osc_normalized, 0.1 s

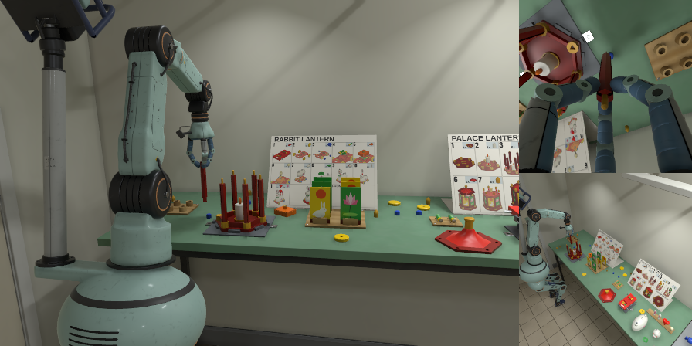R 405 17 1011, 0 1 -100, 84 54 0, 14, tips 0 -16 146, 13 7 146, -12 7 146. Base. Camera -892 -522 1274, 95 24 -21, 24 -97 -4

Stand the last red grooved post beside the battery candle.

[-0.061, -0.095, -0.027, 0.000, 0.000, -0.018, 1.00, 0.000, 0.000, 0.000, 0.000, 0.000, 0.000, 0.000, 0.000, 0.000, 0.000, 0.000, 0.000]
